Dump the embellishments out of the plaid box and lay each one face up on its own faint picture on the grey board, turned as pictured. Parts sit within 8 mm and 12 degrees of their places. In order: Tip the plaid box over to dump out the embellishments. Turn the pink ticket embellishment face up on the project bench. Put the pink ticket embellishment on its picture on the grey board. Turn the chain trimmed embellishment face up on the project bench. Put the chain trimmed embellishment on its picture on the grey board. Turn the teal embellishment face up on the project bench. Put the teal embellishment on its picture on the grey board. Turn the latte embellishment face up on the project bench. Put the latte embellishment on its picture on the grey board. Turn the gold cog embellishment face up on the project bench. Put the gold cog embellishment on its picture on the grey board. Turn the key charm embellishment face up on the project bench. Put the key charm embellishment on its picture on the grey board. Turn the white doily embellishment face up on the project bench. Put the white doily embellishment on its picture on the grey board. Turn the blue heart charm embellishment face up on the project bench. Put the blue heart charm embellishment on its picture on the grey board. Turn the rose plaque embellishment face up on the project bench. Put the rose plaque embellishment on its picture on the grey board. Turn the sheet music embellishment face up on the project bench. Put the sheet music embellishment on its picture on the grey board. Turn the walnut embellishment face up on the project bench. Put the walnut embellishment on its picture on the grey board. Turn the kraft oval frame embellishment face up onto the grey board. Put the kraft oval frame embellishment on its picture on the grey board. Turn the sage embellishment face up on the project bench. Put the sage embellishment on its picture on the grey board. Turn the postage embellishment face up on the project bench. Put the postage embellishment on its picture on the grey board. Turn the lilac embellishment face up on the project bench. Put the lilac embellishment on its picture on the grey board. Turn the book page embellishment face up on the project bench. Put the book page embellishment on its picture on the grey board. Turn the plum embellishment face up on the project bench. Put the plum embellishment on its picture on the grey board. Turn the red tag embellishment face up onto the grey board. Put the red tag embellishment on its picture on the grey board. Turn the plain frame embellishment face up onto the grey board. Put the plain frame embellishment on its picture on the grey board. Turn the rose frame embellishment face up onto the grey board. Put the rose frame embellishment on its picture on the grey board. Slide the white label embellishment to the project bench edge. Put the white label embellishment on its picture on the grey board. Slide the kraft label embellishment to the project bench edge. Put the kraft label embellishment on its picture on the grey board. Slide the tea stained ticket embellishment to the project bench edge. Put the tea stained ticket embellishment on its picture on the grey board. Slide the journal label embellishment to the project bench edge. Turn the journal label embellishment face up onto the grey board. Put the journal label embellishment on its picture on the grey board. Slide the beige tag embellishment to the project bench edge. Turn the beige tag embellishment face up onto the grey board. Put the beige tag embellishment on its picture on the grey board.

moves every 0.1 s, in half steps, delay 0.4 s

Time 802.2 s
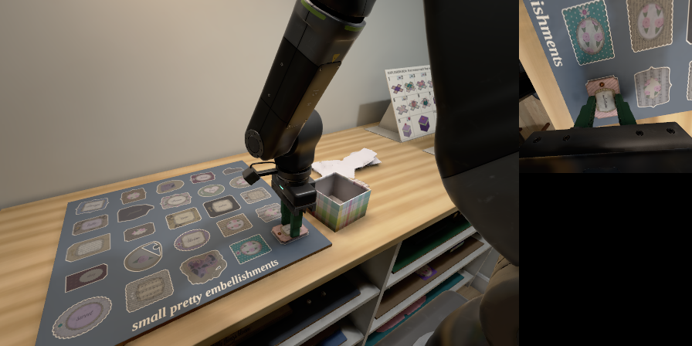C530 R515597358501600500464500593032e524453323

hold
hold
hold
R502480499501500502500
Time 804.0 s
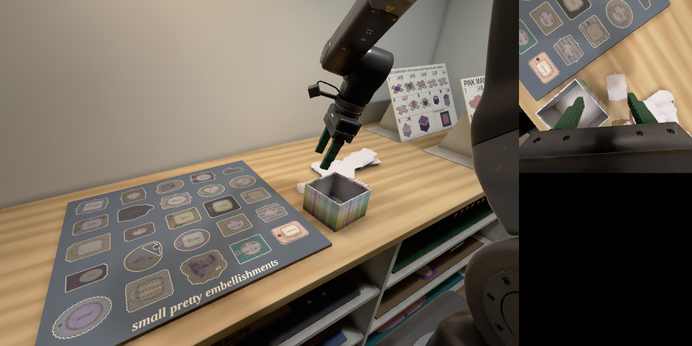C530 R541572402466593511512493599073e557451333

R510546516
R500524500
hold
R499498496500500500500
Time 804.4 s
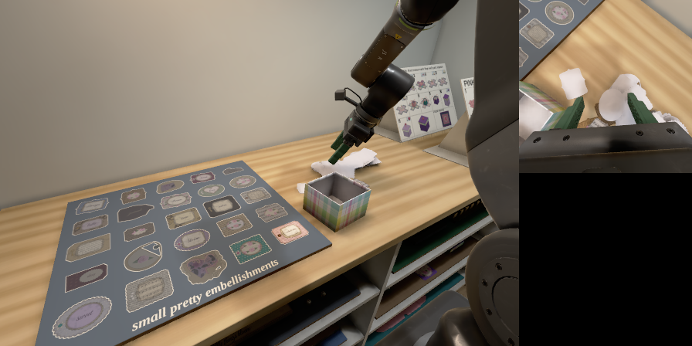C530 R554583422456586526534489594073e565462349

hold
R498500499500502500500
R498512499501514504500
R499524498504528507500
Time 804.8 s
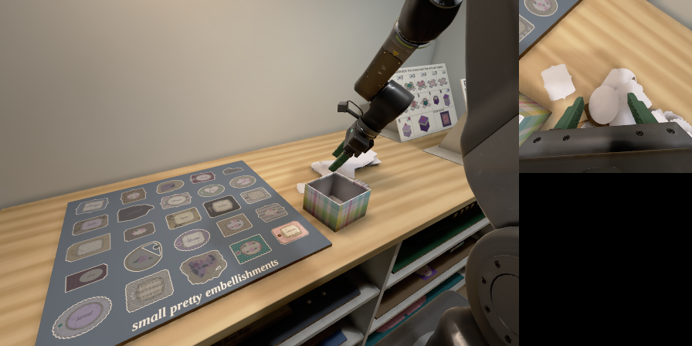C530 R554588423456585528535488593073e565464351

R502534499504534507500
R500540500504532507500
R500530500503520503500
R499516498
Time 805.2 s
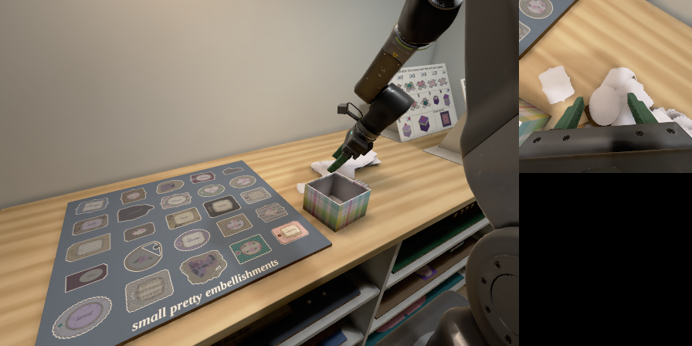C530 R554590424456584532542488590073e565464351

hold
hold
hold
hold
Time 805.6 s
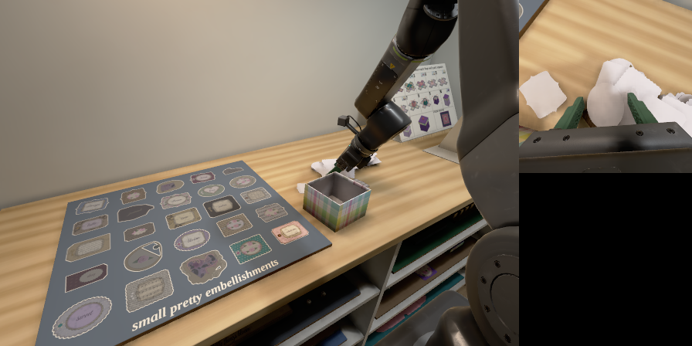C530 R554597424460582541559488580073e566467354

R499500498500500500497
hold
hold
hold
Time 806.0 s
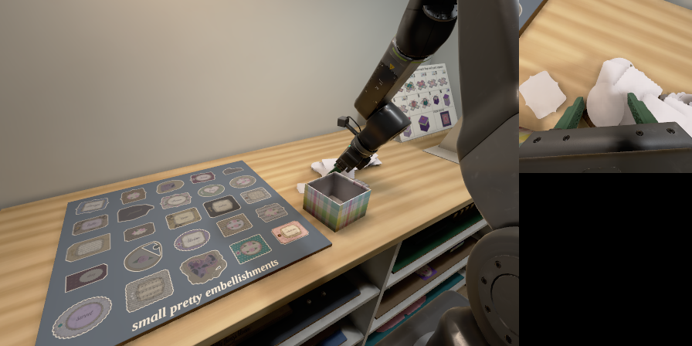C530 R554597424460582542559488580072e566467355

R499500498500500500497
R499500496500500500497
R499500496500500500497
R499500496500500500497
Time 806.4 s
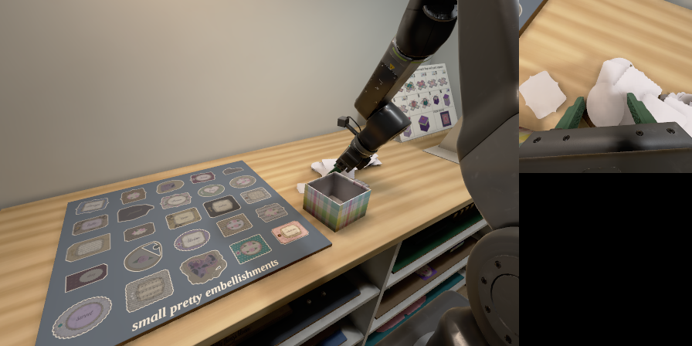C530 R554597424460582542559488580069e566467355

R499500498500500500497
R499500498500500500497
hold
hold
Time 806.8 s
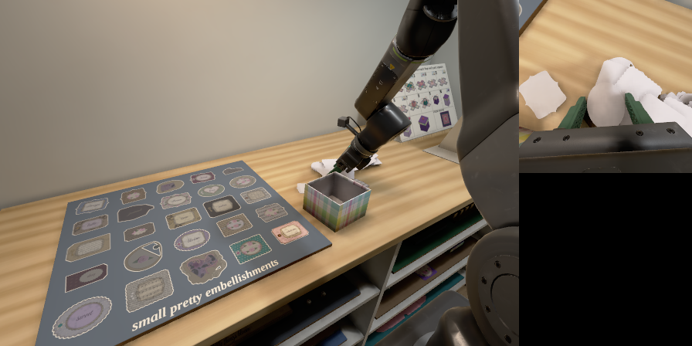C530 R554597424460582542559488580063e566467355

R498494499
R498484499
R499474498
R499472496
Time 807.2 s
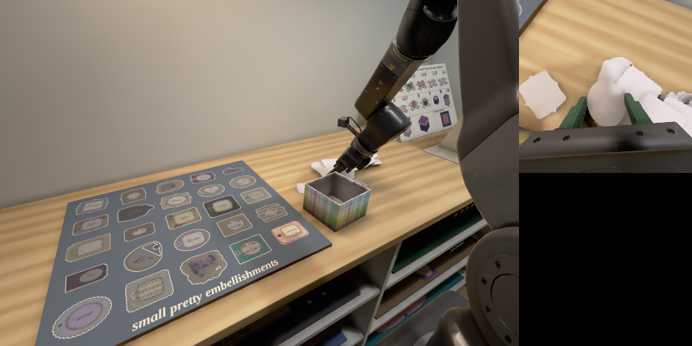C530 R554598424460582542559488580062e566467355

R499478496
hold
hold
hold
